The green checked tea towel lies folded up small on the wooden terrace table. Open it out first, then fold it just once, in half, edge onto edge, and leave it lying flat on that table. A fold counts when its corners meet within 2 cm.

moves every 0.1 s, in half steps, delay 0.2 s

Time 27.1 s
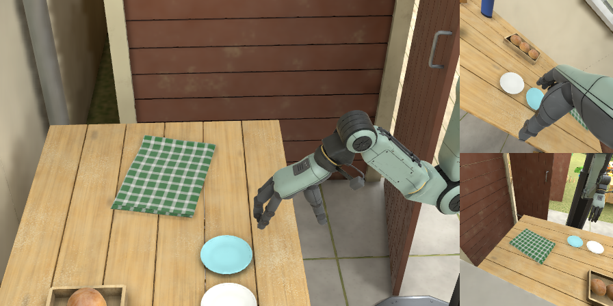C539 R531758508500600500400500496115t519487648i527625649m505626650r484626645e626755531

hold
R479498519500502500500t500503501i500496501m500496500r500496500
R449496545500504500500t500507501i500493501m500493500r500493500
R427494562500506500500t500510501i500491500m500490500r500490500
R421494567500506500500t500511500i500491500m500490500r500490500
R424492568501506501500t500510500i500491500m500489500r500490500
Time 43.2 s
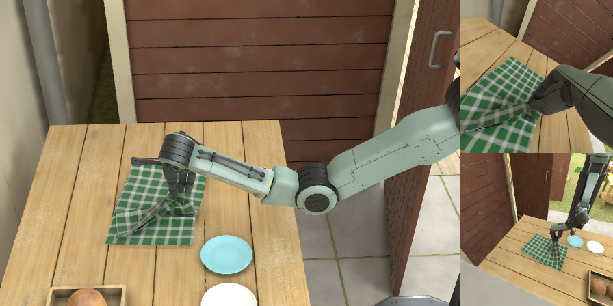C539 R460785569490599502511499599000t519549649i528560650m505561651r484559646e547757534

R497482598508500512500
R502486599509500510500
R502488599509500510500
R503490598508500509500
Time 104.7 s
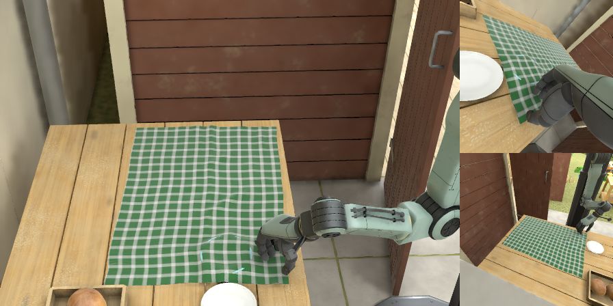C539 R525803515499600501435499576044t519525648i528588649m505588650r484589645e622774528

R500510500
hold
Ri500501500r500499500
Rt500505500i500498500m500499500r500495500
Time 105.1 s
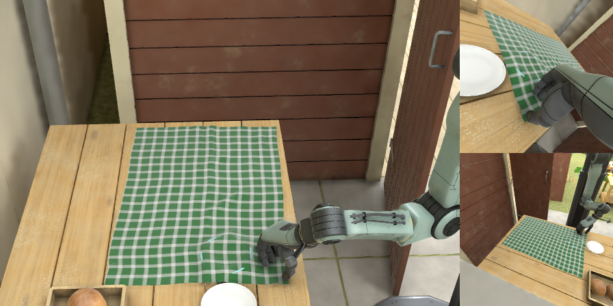C539 R525805514499600500435499576044t519525648i528588649m505588650r484589645e623774529

Rt501509499i500495500m500497500
Rt501511498i500494499m500496499r500496500
Rt500507499r500497500
Rt499493502i500503501m500501501r500503500
R500498500t499489502i500506501m500504501r500506500
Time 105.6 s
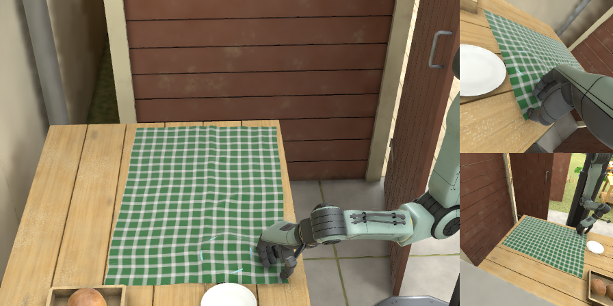C539 R525805514499600500435499576030t520534647i528583649m505585649r484583645e623774529

hold
Rt500495500
hold
hold
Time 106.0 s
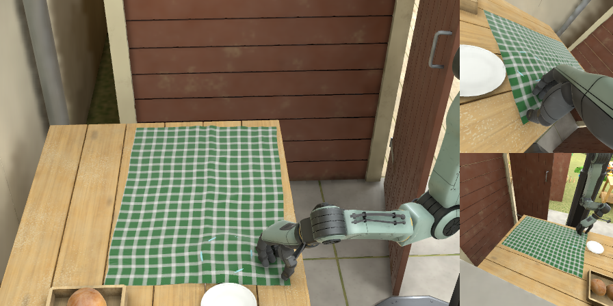C539 R525805514499600500435499576044t519525649i528588650m505588650r484589645e623774529

hold
Rt500503500i500498500m500497500r500498500
Rt500506500i500496500m500495500r500495500
Rt500505500m500495500
Rt500504500i500496500m500495500r500495500
Rt500503500i500496500m500495500r500495500
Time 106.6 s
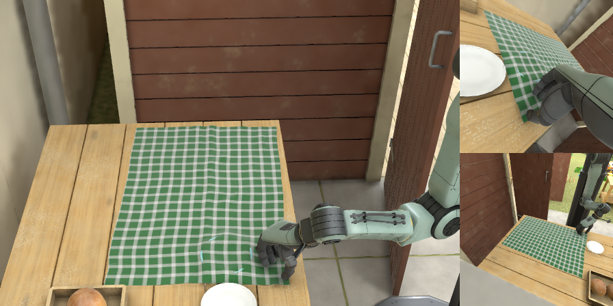C539 R525805514499600500435499576038t519528648i528585650m505584650r484585645e623774529

Rt500503500i500496500m500495500r500495500
Rt500504500i500496500m500495500r500495500
Rt500504500i500496500m500495500r500495500
Rt500504500i500496500m500495500r500495500
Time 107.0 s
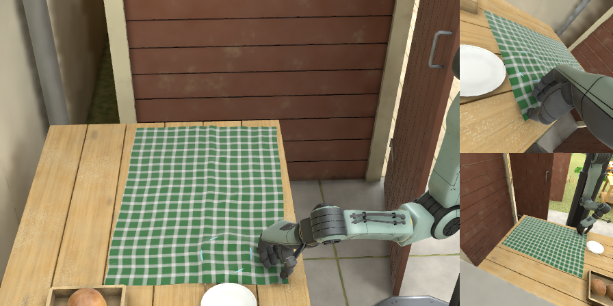C539 R525805514499600500435499576029t520532649i527581650m505578650r484579645e623774529

Rt500504500i500496500m500495500r500495500
Rt500504500i500496500m500495500r500495500
Rt500504500i500496500m500495500r500495500
Rt500504500i500496500m500495500r500495500
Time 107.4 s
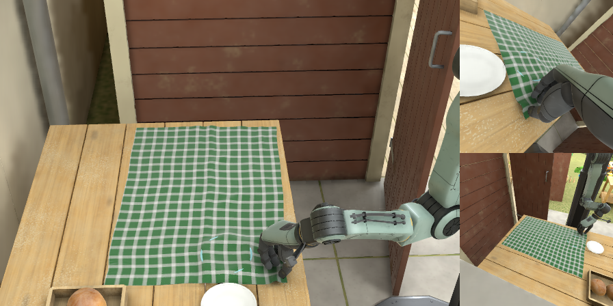C539 R525805514499600500435499576018t520536649i527575650m505572650r484573645e623774529

Rt500504500i500496500m500495500r500495500
Rt500504500i500496500m500495500r500495500
Rt500505500i500495500m500495500r500495500
Rt500505500i500495500m500494500r500495500
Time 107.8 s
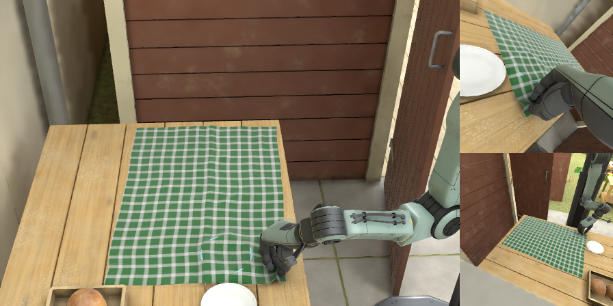C539 R525805514499600500435499576008t520541649i527570650m505565650r484567645e623774529

Rt499505500i500495500m500495500r500495500
Rt499505500i500495500r500496500
Rt499505500i500495500
Rt500506499i500494499
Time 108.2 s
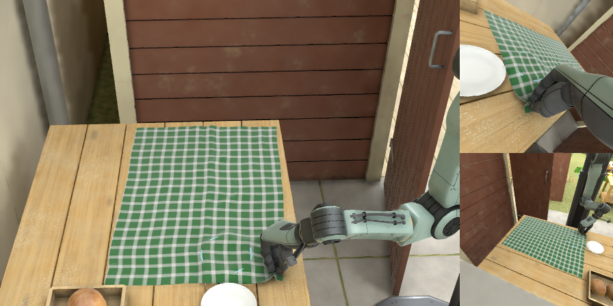C539 R525805514499600500435499576000t520546649i527565650m505560651r483560646e623774529

Rt500506499i500496499
Rt501506498i499496499m500497499
Rt501509497i499495498m500496498
hold
hold
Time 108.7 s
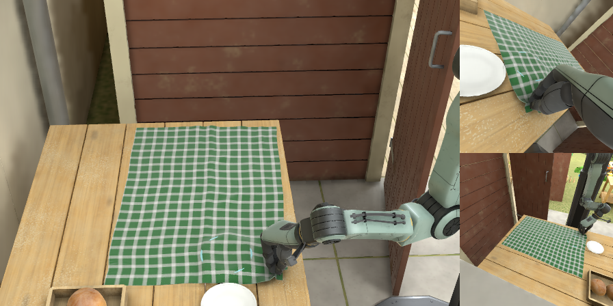C539 R525805514499600500435499576000t519550649i527562651m505559651r483559645e623774529

hold
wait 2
R498480507500502503500
R496460517500504506500
R494454520498506507500
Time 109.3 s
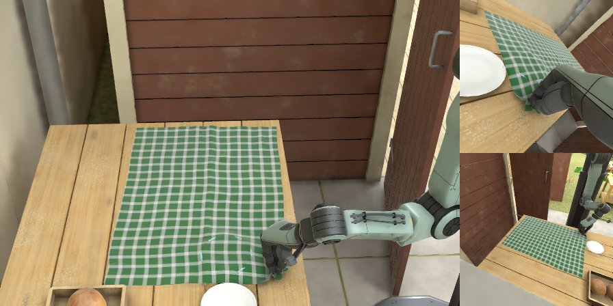C539 R525803515498600500436499577000t518551649i527562650m505557650r483559645e623774529

R494454520498506507500
R495454518498506507500
R495458515498506507500
R497476511
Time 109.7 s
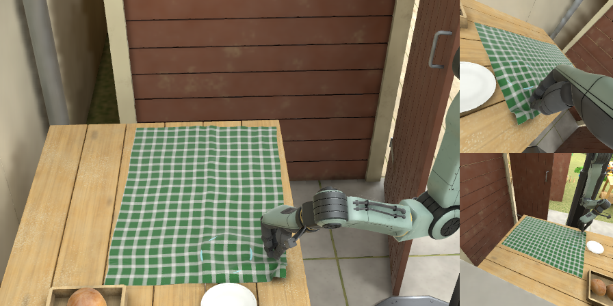C539 R524793519493600499439496580000t519551649i527562650m505557650r483559645e622774528

R498492504500502500500
Rt501500500i500499499m500504500r500504500
hold
hold
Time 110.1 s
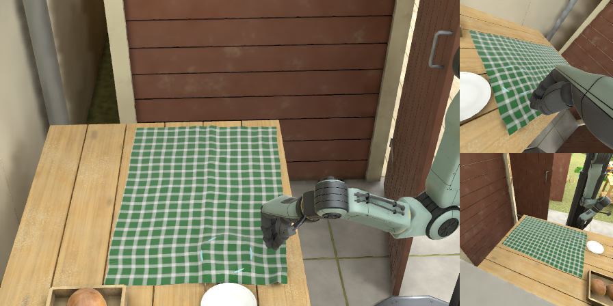C539 R523790520491600499441496581000t519551649i527562650m505558650r483559645e621774528

Rt501503499i500497499
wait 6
Ri499497499
hold
hold
Rt501502499i500497499
hold
hold
Rt501503499m500499499
hold
R501506499500504500500t501502499i500498499m500501500r500501500
R502524493500516497500t501493501i500507501m500509502r500509501
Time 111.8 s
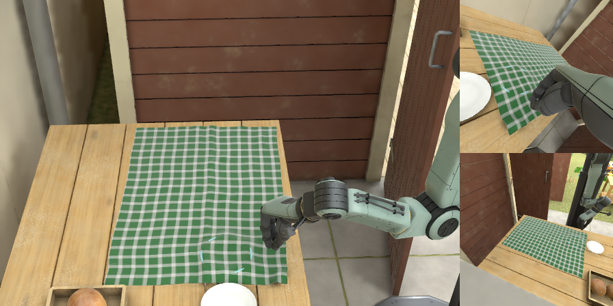C539 R523790520491600499441496581000t519550648i528563650m505561649r483563645e621774528

R502540487500526494500t500479501i501518501m499519501r500520501
R502546485499532493500t501475501i500526500m500522500r500525500
R501540486499528493500t500479500i500519499m501514499r500517499
R502522493499516496500t500489499i499510499m501511499r500509499
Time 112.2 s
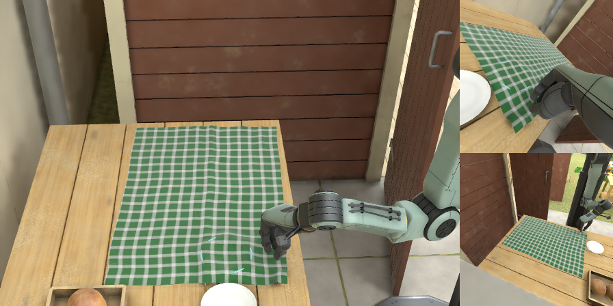C539 R524796518494600500453497588018t519537649i528575651m504575650r483577646e619773527

Rt500496500m500506500
R500500500500500500500t500499500
R500500500
hold
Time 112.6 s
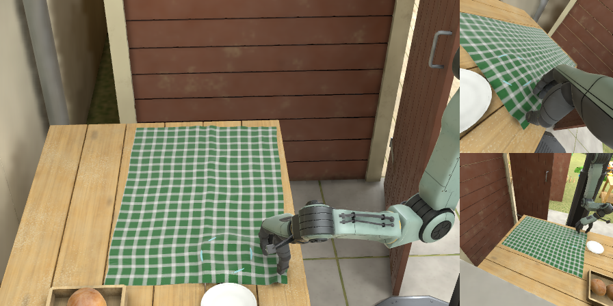C539 R524800517496600500463499593048t519522649i527590650m505589650r483590645e615773525

hold
hold
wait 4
R500512497502500496500
R499524493502500493500
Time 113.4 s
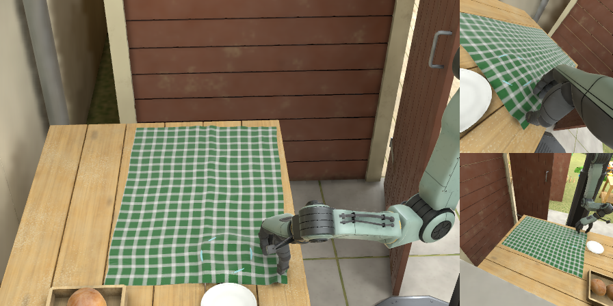C539 R524800517496600500462499593048t519522649i527590650m505589650r483590645e615773525

R499524496
R499516499
R500508500
hold
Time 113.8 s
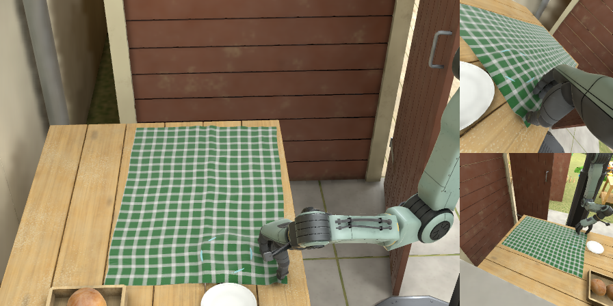C539 R524805516500600501462499593048t519522649i527590650m505589650r483590645e614773524

hold
R500500500
R500498500t501500500
hold
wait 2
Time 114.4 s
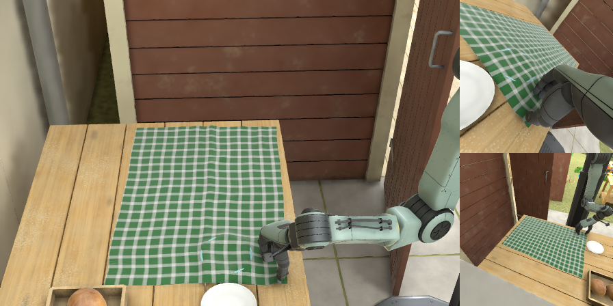C539 R524805516499600501462499593048t520522649i527590650m505589650r483590645e614773525

Rt500504500i500496500m500496500r500496500
Rt500505500i500495500m500495500r500495500
Rt500505500i500495500m500495500r500495500
Rt500504500i500495500m500495500r500495500
Rt499504500i500495500m500495500r500495500
Rt499504500i500494500m500495500r500495500
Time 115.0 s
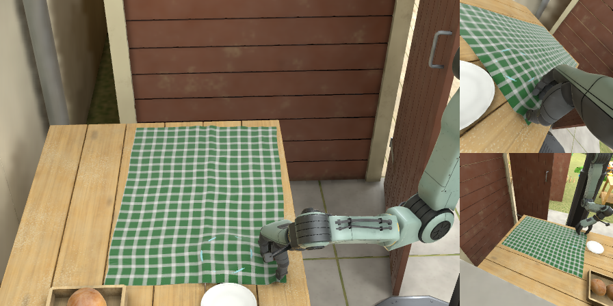C539 R524805516499600501462499593039t520527649i527585650m505585650r483586645e614773525

Rt500505500i500494500m500495500r500495500
Rt500505500i500494500m500495500r500495500
Rt500505500i500494500m500495500r500495500
Rt500505500i500494500m500495500r500495500
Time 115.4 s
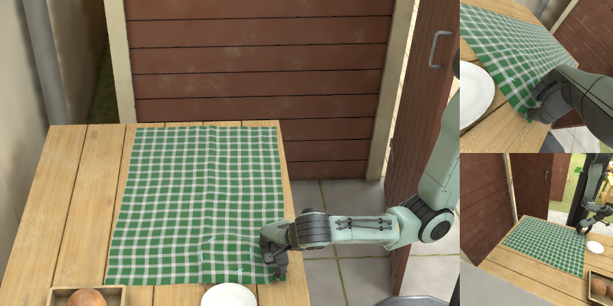C539 R524805516499600501462499593028t519531649i527578650m505578650r483579645e614773525

Rt500505500i500494500m500495500r500495500
Rt500505500i500494500m500495500r500495500
Rt500505500i500494500m500495500r500495500
Rt500505500i500494500m500495500r500495500
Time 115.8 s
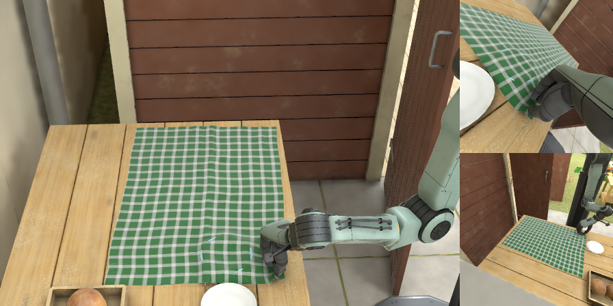C539 R524805516499600501462499593015t520538649i527571650m505572650r483573645e614773525

Rt500506500i500493500m500494500r500495500
Rt500506500i500493499m500494500r500495500
Rt500506500m500494500r500495500
Rt500506500m500494500r500494500
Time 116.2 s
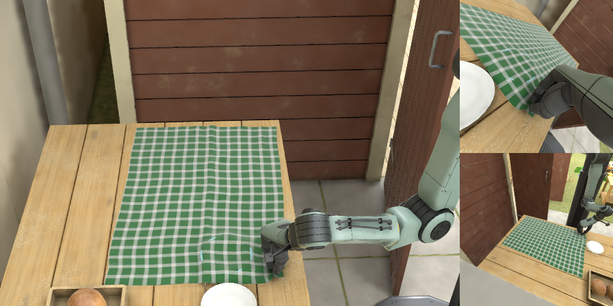C539 R524805516499600501462499593002t520544649i527563651m505565650r483567646e614773525

Rt500508499
Rt500507498i500497499m501497498
Rt500510496i500495498m501496497
Rt500512496i499494498m501495497
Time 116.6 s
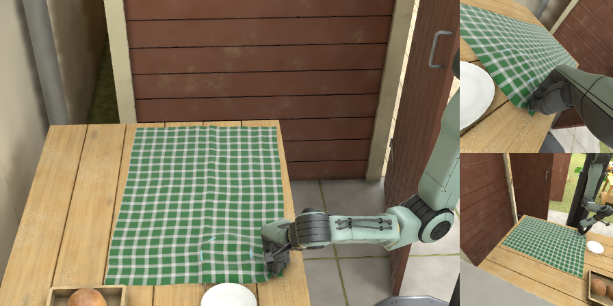C539 R524805516499600501462499593000t520547650i527560650m504561652r483559646e614773525

hold
hold
Ri500494498
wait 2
R500482508500498506500
R496462517498498513500
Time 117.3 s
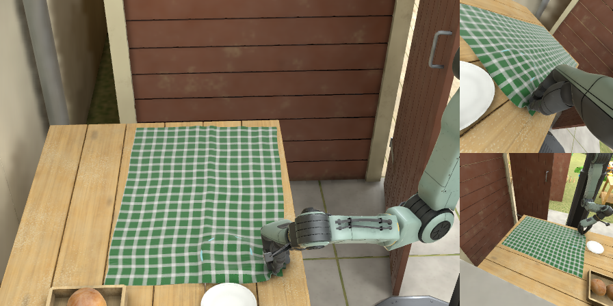C539 R524805516499600501462499593000t519548650i528559650m505561651r483559646e614773525

R496454520497498514500
R496456520498496515500
R496456520499496514500
R496458517498498513500
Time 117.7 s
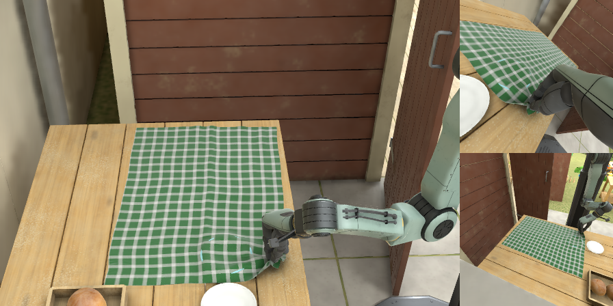C539 R523797519491600499461498592000t519548650i528559650m505561651r483559646e617773526

R497474511500498508500
hold
hold
hold
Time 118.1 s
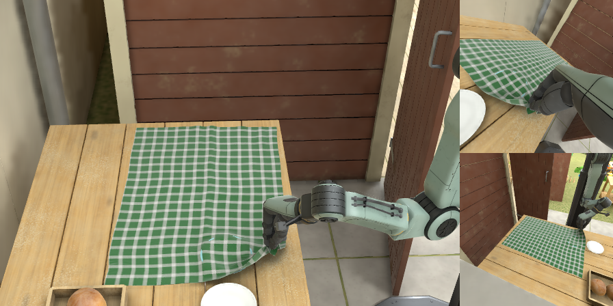C539 R522790523483599498459495591000t519548650i528559650m505561651r483559646e620773528

hold
R501494504499502501500
R502468523500504506500
R501440545502508511500
R502428558502510514500
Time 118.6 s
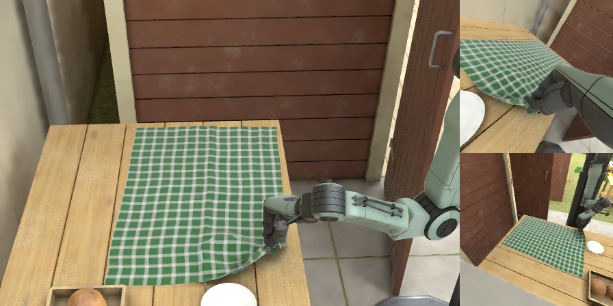C539 R522789523482598498460495591000t519548650i528559650m505561651r483559646e620773528

R502430561504510513500
R503436565504510510500
R501440569504512507500
R500446574505514506500
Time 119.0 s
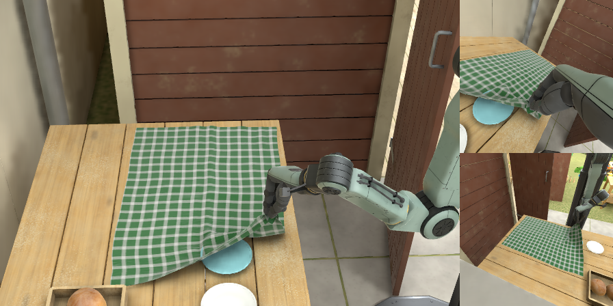C539 R522773536473596501467490594000t519548650i528559650m505561651r483559646e619773528

R501450575505514506500
R502450577505514506500
R504450578505514506500
R501450578507514507500
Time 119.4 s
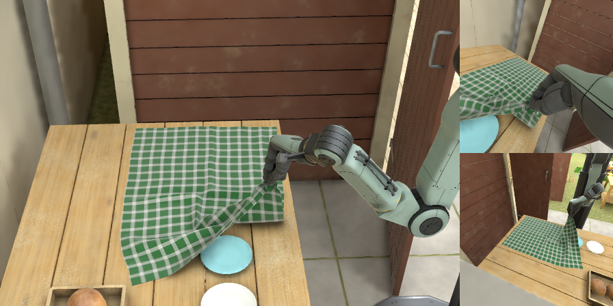C539 R522761553468595506477486596000t519548650i528559650m505561651r483559646e613773529

R501452578507514507500
R501458581505514506500
R502468585505514506500
R502480588506514503500
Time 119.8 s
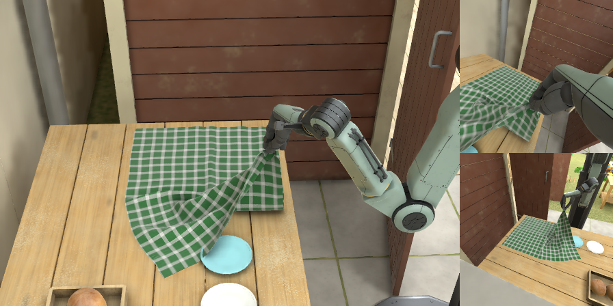C539 R522750571465593513488482598000t519548650i528559650m505561651r483559646e606771532

R502492591504514502500
R502506591500514497500
R501518589496514493500
R499530588496514490500
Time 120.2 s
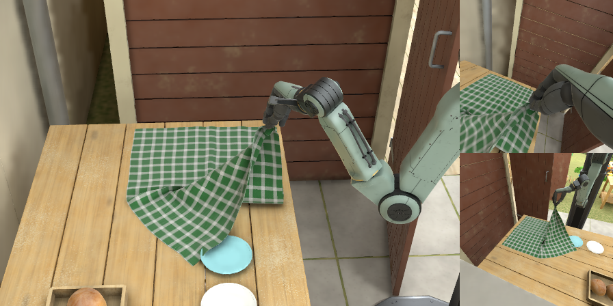C539 R523747591465592518498480598000t519548650i528559650m505561651r483559646e600770538

R499540585496514490500
R501546581495512491500
R502548579495512491500
R501552578496512490500
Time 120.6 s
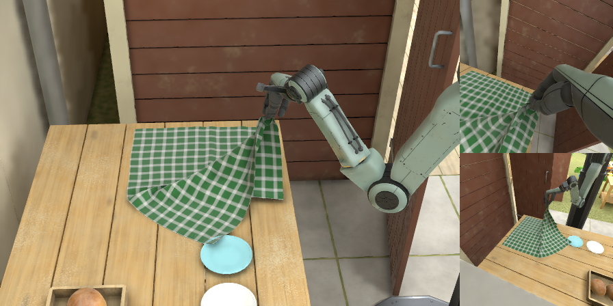C539 R524755612474595517507484598000t519548650i528559650m505561651r483559646e596767547

R500554576496512490500
R501558572495512491500
R501562567495512491500
R502564558495510491500
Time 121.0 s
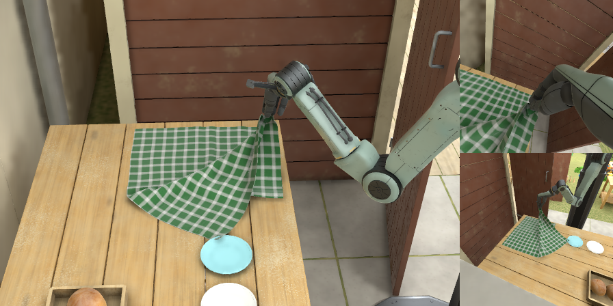C539 R524767629483597515515488598000t519548650i528559650m505561651r483559646e594765554

R501564551492510491500
R501566545490510493500
R501566540492508491500
R501568537492508491500
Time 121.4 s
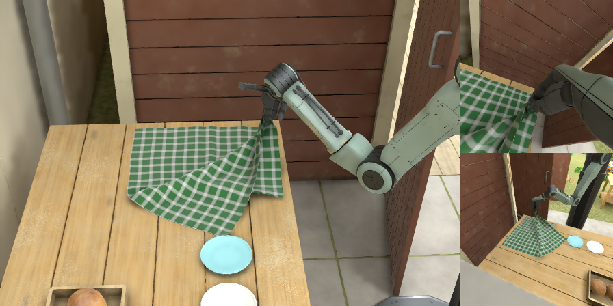C539 R525779640490599510522492597000t519548650i528559650m505561651r483559646e592763558

R503568536490508493500
R503568536490508493500
R502564531492508491500
R502540520496506496500
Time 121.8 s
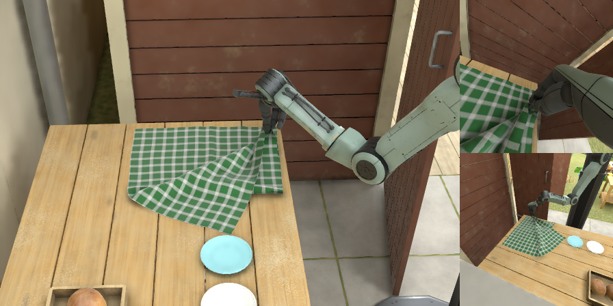C539 R526794648497600503527498596000t519548650i528559650m505561651r483559646e589760563

R500512506
hold
hold
hold
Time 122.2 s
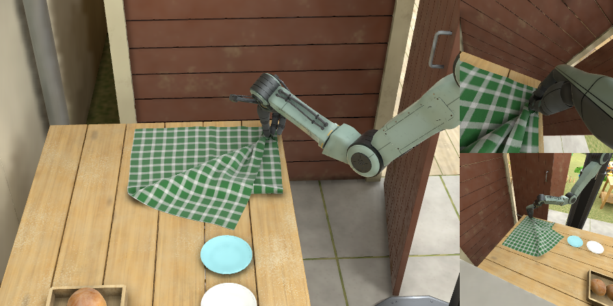C539 R526801652500600500531500595000t519548650i528559650m505561651r483559646e587758567

hold
R500506500t501509497i499496499m500497498r500501500
R500508500t501500499i500506501m500506500r500509501
R500506500t501488500i501516501m500515500r500515501
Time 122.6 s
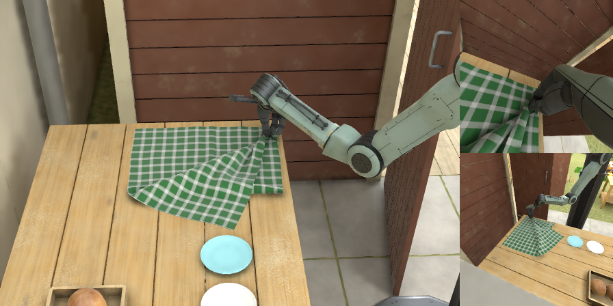C539 R526801652500600500531500595000t519548650i528559650m505561651r483559646e587758567

Rt501484500i501517501m500522501r501517500
Ri500517499m500513499r501510499
R501500499501500499500t500492499m500506499r500509499
R509502492509496498500t500496499
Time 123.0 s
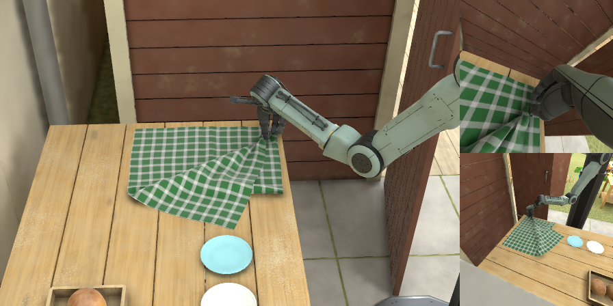C539 R526802652500600500531500595025t519534649i528576651m505580651r484577646e587758567

R516504491517492495500t500498500
R514504506t500499500
R509502524t500501500
R506502536t500501500
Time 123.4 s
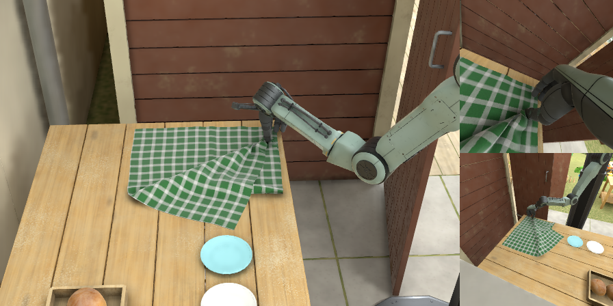C539 R529803651502600508527492596032t519530649i528581650m505581650r484582645e589760563

R504504534
R504500531
R506498533
R506500533
